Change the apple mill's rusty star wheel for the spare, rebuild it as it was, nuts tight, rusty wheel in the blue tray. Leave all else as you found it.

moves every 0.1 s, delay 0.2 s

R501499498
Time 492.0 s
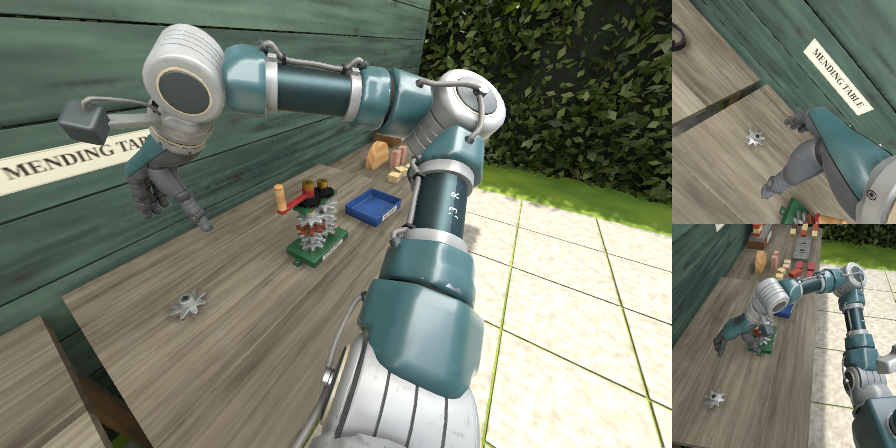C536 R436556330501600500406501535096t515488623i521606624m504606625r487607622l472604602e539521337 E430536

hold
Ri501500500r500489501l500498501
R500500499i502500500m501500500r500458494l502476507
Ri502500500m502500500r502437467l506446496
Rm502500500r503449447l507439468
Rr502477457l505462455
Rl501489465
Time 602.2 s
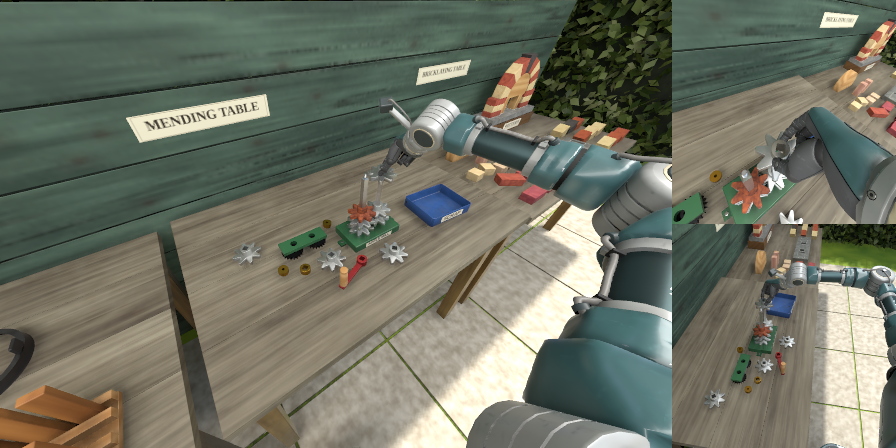C543 R533584401459589516537500593013t515527624i516566625m507545563r490543556l478542551e597546304 E477542

R521481489
R532497484
R539512482
R541526482
R537535483
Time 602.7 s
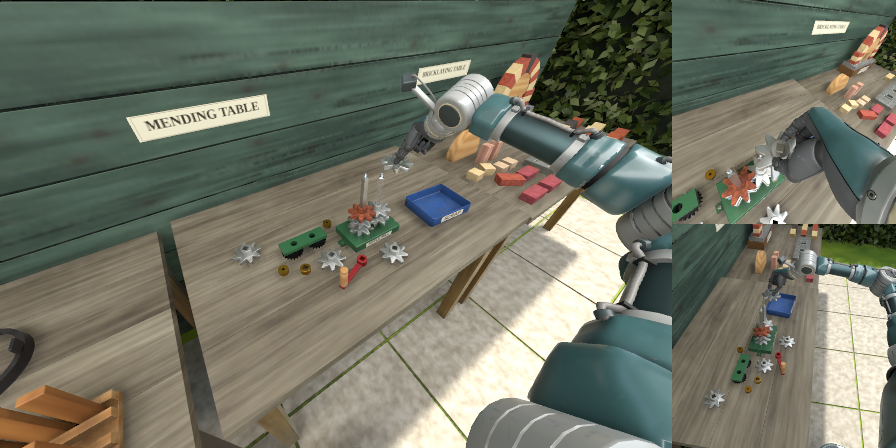C543 R546578396458589517537500593013t515528624i516566625m507545563r490543555l478542550e604549296 E477542

R530541485
R526544487
R522547489
R519549490
R514551492
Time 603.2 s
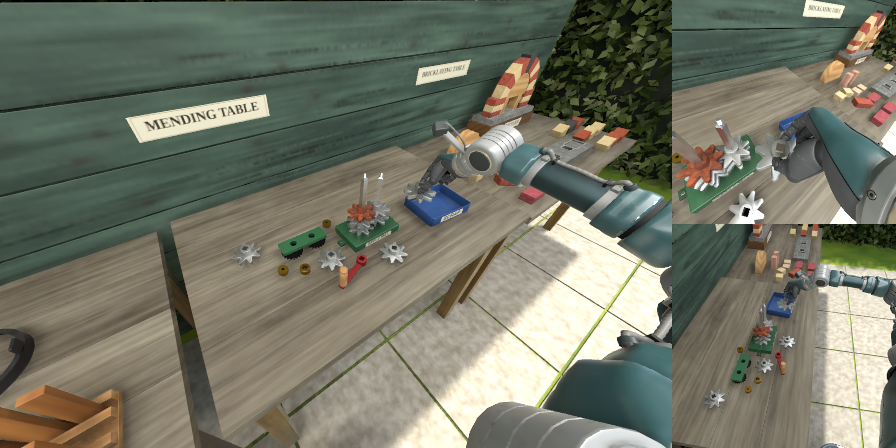C543 R561600389458589516536500593013t515528624i516566625m507545563r490543555l478542550e612557284 E477542

R511551494
R508551496
R505549497
R502540497
R501530497t507537483
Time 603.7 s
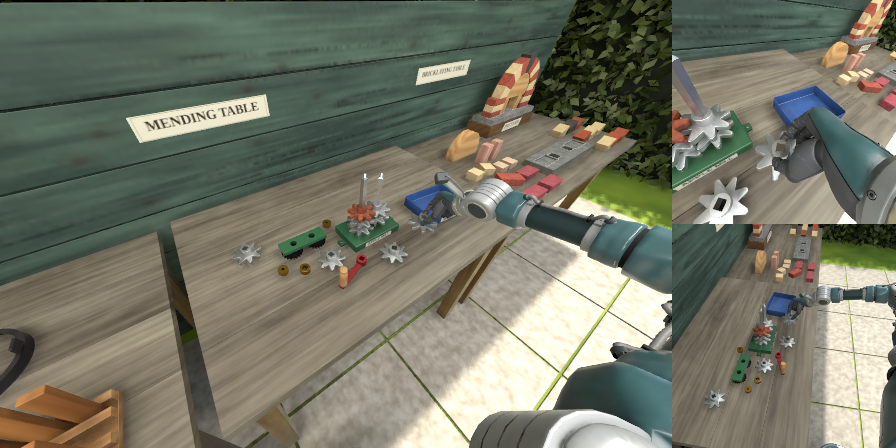C543 R567627387458589516536500593013t515528624i516566625m507545563r490543555l478542550e612559283 E477542

R500518498
R500512498
R499509499
R499507499
R499504499t503537483
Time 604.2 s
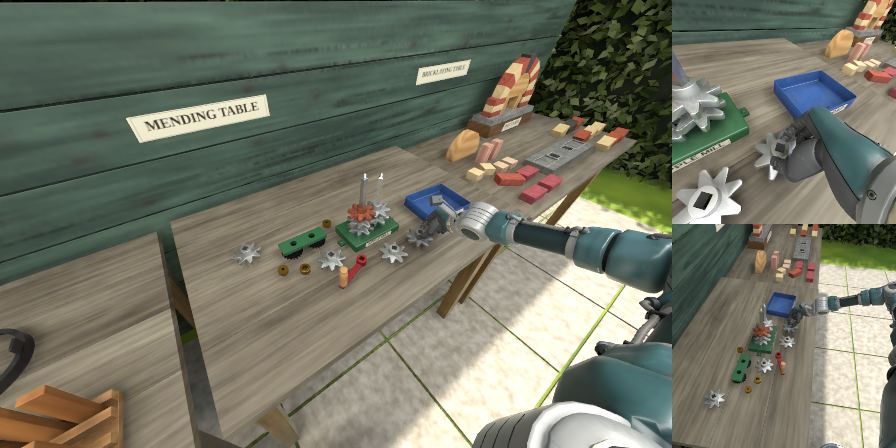C543 R567638386458589516536500593013t518528624i516566625m507545563r490543555l478542550e610559287 E477542

hold
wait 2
Rt500520494i502481494
Rt500501500i500499500
Rt500499500i500501500
Rt500499500i500502500
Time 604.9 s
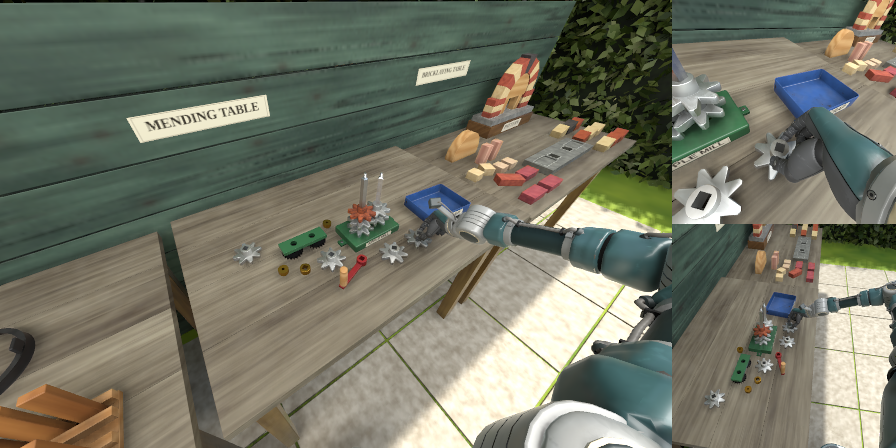C543 R567638387458589517536500593014t518527624i516566625m507545563r490543555l478542550e610560288 E477542

Rt500499500i500502500
R500499498t500498499i500503500
R504494496500501500500t498491499i500510500m500499504r500498504l500498503
R506486494500503500500t498486500i500518500m500500506l500499503
R495474492499508500500t497484500i499519500m500500506r500498507l501498506
R479465492499513499500t498486500i499514500m500500506r500500504l501499503
